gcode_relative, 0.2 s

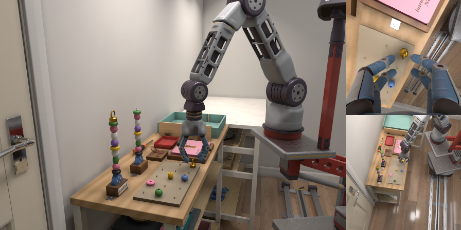R 729 170 843, 0 0 -100, -100 1 0, 34, tips 18 -25 146, 18 25 146, -18 25 147, -18 -25 147. Base. Camera 899 1131 1243, -9 -97 -24, -100 10 -1

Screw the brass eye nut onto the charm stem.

G91 G1 X-0.7 Y0.2 Z-23.4 A0.0 B0.0 C0.0 S34.3
